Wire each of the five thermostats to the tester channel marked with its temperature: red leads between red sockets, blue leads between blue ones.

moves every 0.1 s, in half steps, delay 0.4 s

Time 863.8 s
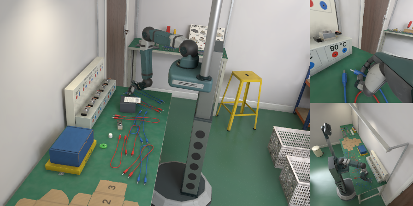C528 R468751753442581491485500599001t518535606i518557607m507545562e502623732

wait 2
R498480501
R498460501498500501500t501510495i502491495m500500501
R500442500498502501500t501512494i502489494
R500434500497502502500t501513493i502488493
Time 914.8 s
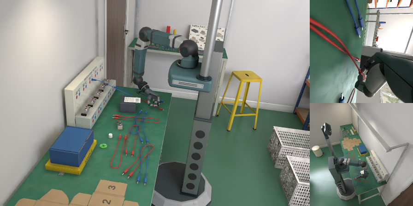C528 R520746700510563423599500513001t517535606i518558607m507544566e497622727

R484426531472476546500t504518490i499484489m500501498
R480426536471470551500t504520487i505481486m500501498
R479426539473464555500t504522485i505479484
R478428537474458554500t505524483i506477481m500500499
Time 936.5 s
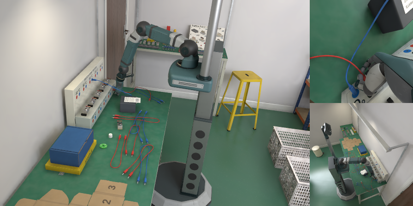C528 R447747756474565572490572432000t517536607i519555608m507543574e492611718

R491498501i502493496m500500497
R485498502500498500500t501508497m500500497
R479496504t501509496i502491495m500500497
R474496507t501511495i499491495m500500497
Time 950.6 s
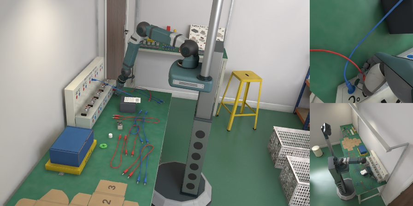C528 R445747756460554574492579439000t519537605i520550606m507545563e492612717

R501498502
R499498503
hold
R498498504
Rt501518490
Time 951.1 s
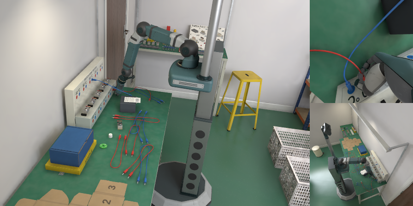C528 R445747756459553574492579439000t519537606i520550607m507545563e492612717

Rt500512493i502492493m500500502
Rt499500498i499506498m500499507
Rt498492501i498515501m500500507
Rt498490502i498516501m500499505
Rt498489502i498514501
Rt499495500i499505500m499499504
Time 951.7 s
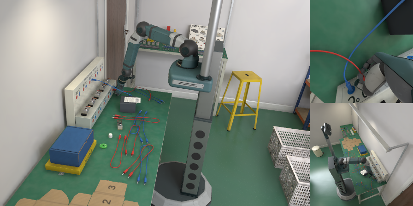C528 R446747756459553574492579439000t519537606i520550607m507545563e492612717

Rt500499499
R503500501t500501500
R504500500i500499500
R507500500500502500500t500501500
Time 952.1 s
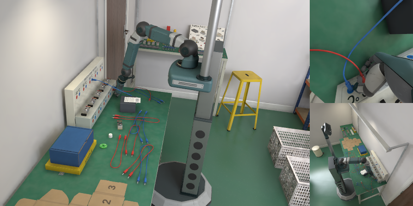C528 R445746756459553574492579439012t517528607i517566608m507544570e492612717

hold
R502500499500500500500
hold
hold
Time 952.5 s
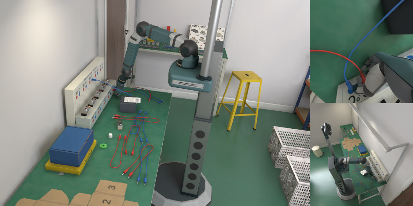C528 R446746756459553574492579439014t517527607i517567607m506543574e492612718

R506488487500498500500
R513476475t500503499i500497499
R520460476500498500500t500499500i500500501
R526448484499502498500t501504499i501496499m500500499
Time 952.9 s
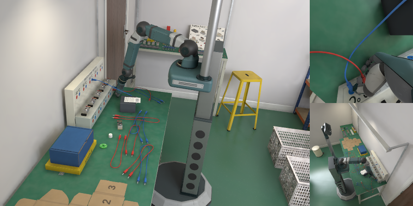C528 R446746756460553575492579439013t517527606i517567607m506543574e492612718

R525438491493514500500t500499500i500500501m500500501
R525434494484530501500t500500501
R524438492477548500500
R524444492471560499500
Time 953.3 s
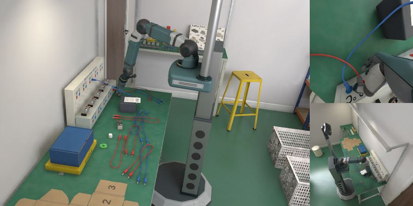C528 R449742752459553574492579439011t517529606i517566607m506543574e492606716

R522450494469568496500
R520454495469572496500
R519456493471574495500
R519460493474574495500
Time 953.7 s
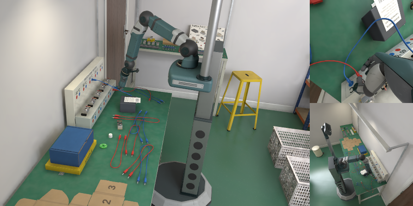C528 R454730750473560575480573434011t517529606i518566608m506543574e496593714

R520464495475576494500
R523468495479576492500
R523472495480576491500
R526478496482578490500
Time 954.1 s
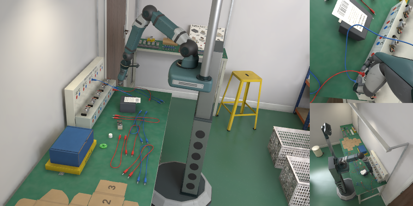C528 R460720748510576565449560438011t517528607i518566608m506543574e501584713

R527482495484578489500
R528486497485578488500
R532490494487578487500
R533494496489578486500
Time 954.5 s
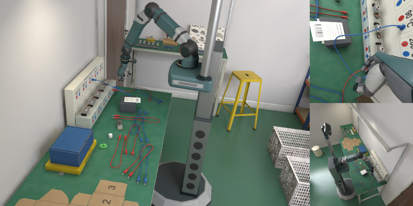C528 R466714746542583538425555463011t517528607i518566608m506543574e504580713

R533498496491576485500
R535502495492576484500
R535504492494576483500
R536504494496578482500
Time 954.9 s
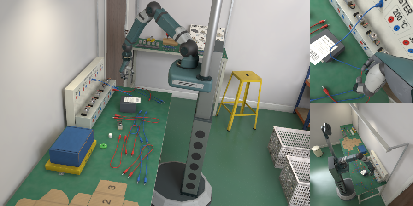C528 R473711743559581500419559502011t517528607i518566608m506543574e506580716

R536506494497578480500
R538508493496576479500
R538508493498574478500
R538510493500576477500
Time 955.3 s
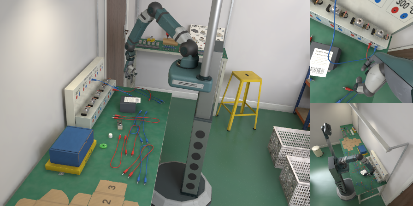C528 R480710741558573463438569538011t517528607i518566608m506543574e509580720

R538512493500576474500
R538514493502574473500
R536516494504572472500
R536520494504572469500
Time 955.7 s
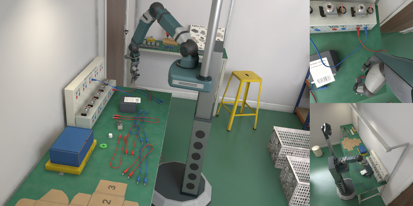C528 R486711739542565437471575559011t517528607i518566608m506543574e511581724

R536522497505572466500
R531522497506568468500
R518514498503542479500
R505506497502516492500
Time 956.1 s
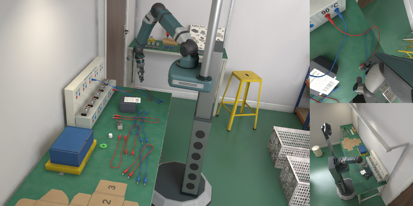C528 R493714737515561422518576563011t517528607i518566608m506543574e514583728

hold
hold
R500500500
hold
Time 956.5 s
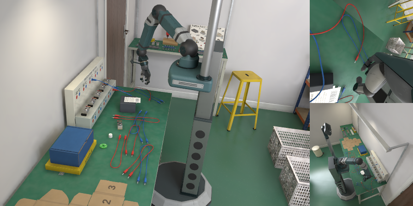C528 R500718737489563423562565544011t517528607i518566608m506543574e516586732

R507506500502514492500
R519518500504540476500
R527528502507560465500
R529534505508566460500
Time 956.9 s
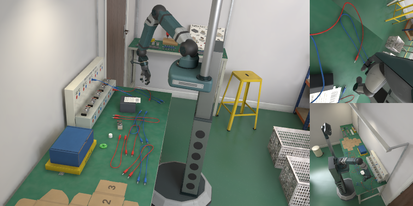C528 R499718737489563423563564544011t517528607i518566608m506543574e515586732

R529536505511566458500
R526538505512564455500
R525538503512560455500
R525538506511554458500
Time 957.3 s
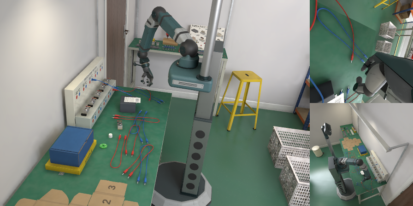C528 R503723738478569431583551524011t517528607i518566608m506543574e516589734

R522540505511548460500
R517542504511544460500
R510548501509532469500
R504556500506516482500
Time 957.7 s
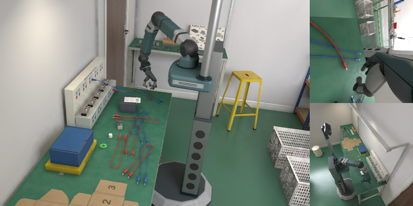C528 R508731739474581447597522486011t517528607i518566608m506543574e516598738

R502548499
R500526500
R500506500501500502500
hold
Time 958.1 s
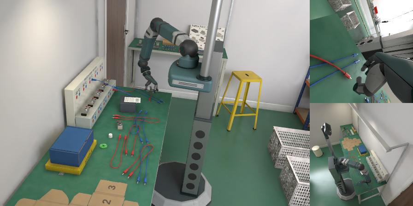C528 R512740741482589459592500461011t517528607i518566608m506543574e515609741

hold
R498524497
R496546493500498500500
R496552490
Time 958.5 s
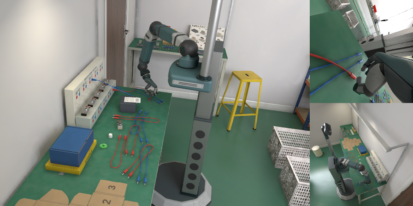C528 R512745741482590460592500460011t517528607i518566608m506543574e514615742

R499542494500498500500
R500524496
hold
hold
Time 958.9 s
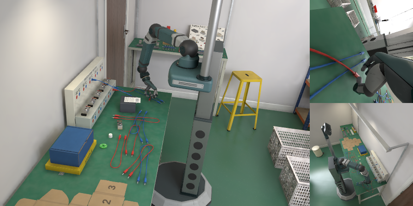C528 R512750740483590460592500460011t517528607i518566608m506543574e513619742

hold
Rt500504500i500496501
hold
hold
R501504502t501503500i501495500
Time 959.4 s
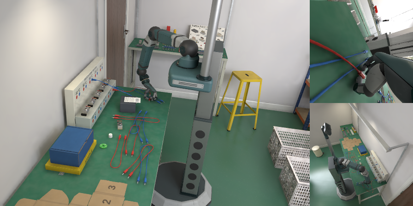C528 R511755739483590459592500461011t517529606i518566607m506543574e512624742

hold
Rt500498500
Rt500496500i500496501
Ri500496501
Ri500496501
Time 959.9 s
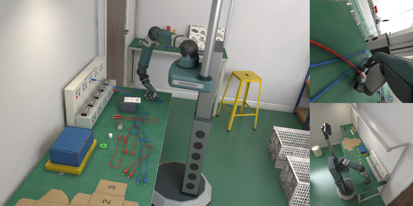C528 R512755739483590459592499461006t517532606i518563607m506543574e512624742

Ri500496501
Ri500496501
Ri500496501
Ri500496500
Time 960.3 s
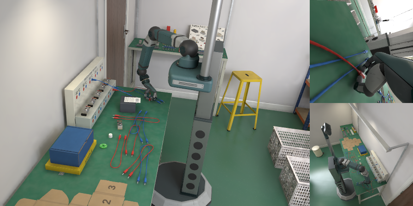C528 R512755739483590459592500461006t517530606i518559607m506543574e512624742

Ri500495500
Rt500503499i500498499
Rt501509497i501494497m500500498
Rt502514494i503489493m500500497
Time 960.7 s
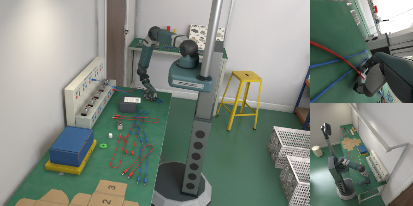C528 R512755739483590459592500461005t517529606i519556607m506543574e512624742

Rt502514493i503487492
R501502502t501514493i503485491m500500497
R501496502m500500497
R501488502i503485491m500500497
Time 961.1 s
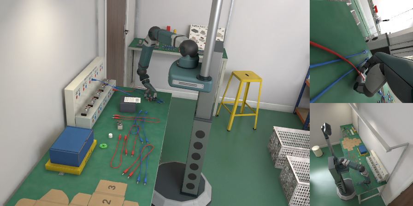C528 R512755739483590459592500461003t517531606i519555607m506543574e512624742

R500478500t501511494i503486492m500500497
R500470500t500507496i502489494m500500497
R500468500t499504497i501492495m500500497
R502476499m500500497
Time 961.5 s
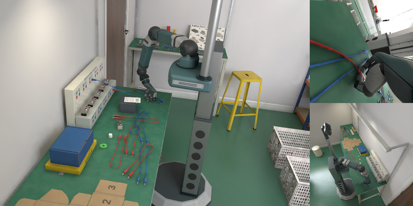C528 R512755739483590460592500461001t518534606i519555608m506543570e512623742

Rm500500497
R500498500m500501498
hold
hold
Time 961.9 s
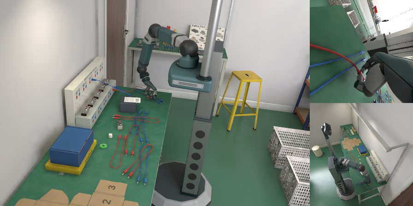C528 R512749739483590460592500461001t519534606i519555608m506543566e512618742

R500480500t500508496i503488493m500501499
R498460501498496504500t500510494i503486491
R490448506497486514500
R480446510493476523500t500512493i503485490
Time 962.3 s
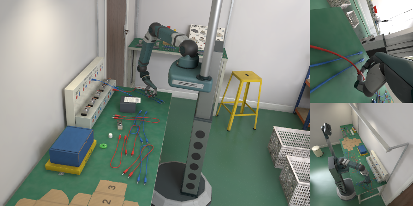C528 R512748739483590459592500461001t518534606i519556608m506544564e513617742

R471442513490466530500t501515491i504483487
R463438516488458533500t501517489i504480485
R458434516486450539500t502520488i505478483
R457432517484442543500t502522485i506477480
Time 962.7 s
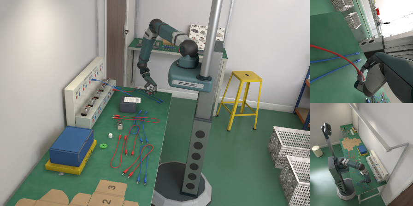C528 R510740740480588457594505467001t518534606i519555608m506545563e513611741

R458434519485438544500t501520487i505479483
R458436519485436544500t500516490i504482486m500501499
R457440517486436542500t499512493i503485489
R457442515486434539500t499510494i503486491
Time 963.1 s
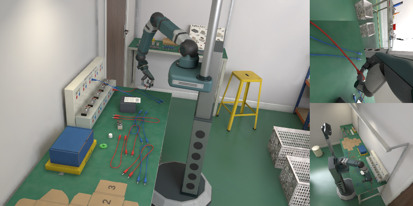C528 R502727742475578443596528496001t519534606i519555608m506545563e514599738

R456446509488432538500
R454450505490430537500
R452456499491430534500
R450460496491428531500
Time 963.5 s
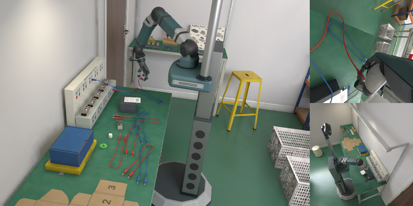C528 R493713745484565426577556532001t519534606i519555608m506546562e515590733

R449464489492428529500
R450468484492428529500
R451476478492426526500
R451480474494426525500
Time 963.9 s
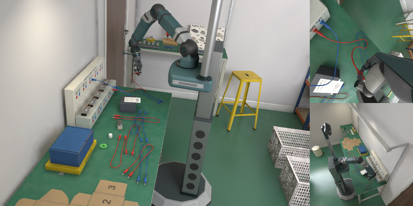C528 R486704745504558419543572554002t518534606i519555608m506546562e513584728

R452484471493426523500
R452488468495426522500
R455494465494424520500
R455498462495424519500
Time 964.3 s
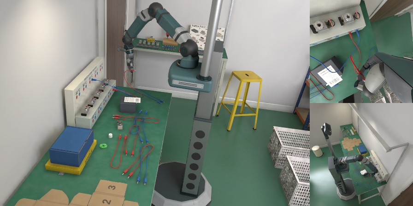C528 R475697741538558428491580560002t518534606i519555608m506546562e510581722

R458500458495424519500
R459502457497424518500t499511494i503485489m500499501
R461504456497424518500
R463504455499424517500
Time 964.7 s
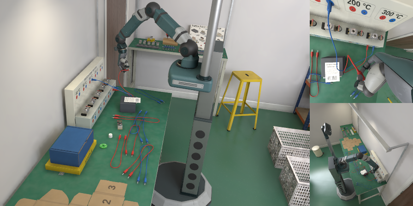C528 R465695735561563453451577540002t518534606i519555608m506546562e505580715

R463506455500424514500t500514492i503482487
R462506453500424514500t501511494i503485489
R462508453501422513500t501514492i503482486
R465506456501428513500t502516490i504480484
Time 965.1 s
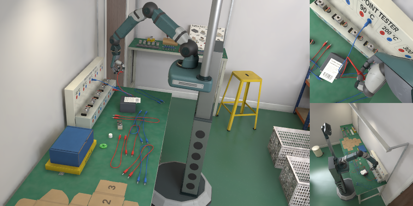C528 R457696727569571488429570506001t517534606i519555608m506545563e501579707

R478504471501454509500t501513493i504483487m500501499
R491500489500482504500t501509495i503486490
hold
R501500502
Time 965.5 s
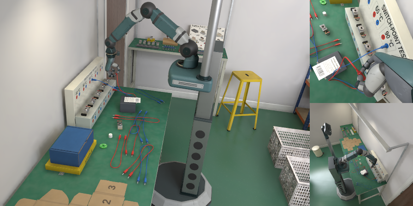C528 R449698719558578524430563466001t517534606i519555608m506545563e498578699

hold
R498500497500496500500
R485504479501470506500
R469506461504442510500
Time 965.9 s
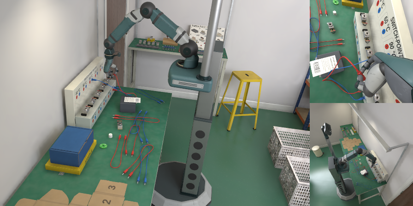C528 R446698717552579532434561457001t517534606i519555608m506546562e497578696

R460508447506424513500
R456508445506422513500t501512493i504483487m500499501
R457510446507426512500t501515491i505481485
R457510449507430512500t501518489i505479482
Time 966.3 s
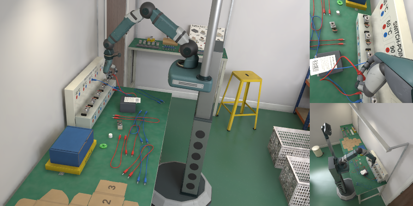C528 R444699714545580539439560448002t517534606i519555608m506546562e497578694

R454514456506438510500t502520487i506477480
R450518465508446509500t502523485i506476477
R448524480504464507500t503524484i507475476
R446526493503480505500
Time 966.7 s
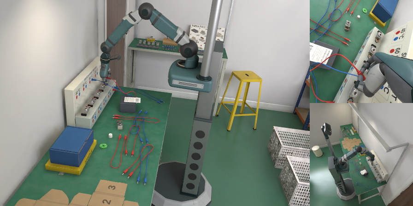C528 R434701704512580558468559425001t517534606i519555608m506545562e495578687

R453526501501492502500
R463522504
R479514504
Rt502522486i506476478
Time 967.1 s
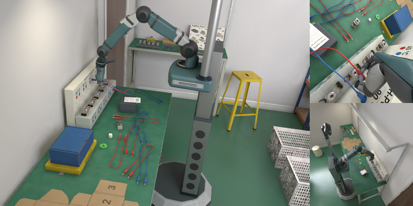C528 R423704698487578562490561421001t517534606i519555608m506545563e491582682

Rt502518489i506478481m500501499
Rt501514492i504481485m500501498
R497498499t501510494i504484488
R490498499500502500500t500509495i503485489
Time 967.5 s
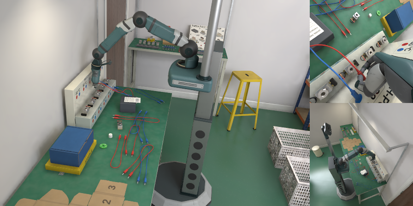C528 R416708699486577562492561421000t517535606i519555608m506545563e487589682

R484496501498504501500m500500501
R480498503500504500500
R480498503
R483500503
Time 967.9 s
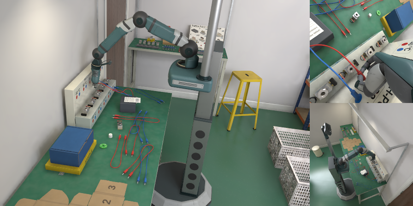C528 R416708699486577562492561421001t517534606i519555608m506546561e487590682

R485500502t501511495i503484488
R489500502t501514493i504482486m500499501
R491500501t501516491i504480484
Rt501519489i505478481
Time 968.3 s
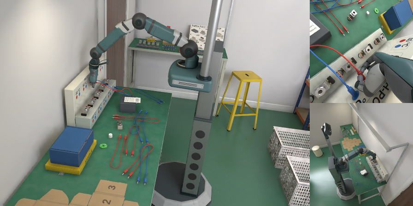C528 R412708699487578562490561421001t517534606i519555608m506546562e486592682

Rt502521487i506476479
Rt502524484i506475476
Rt502521487i505477480
Rt500510495i502488492
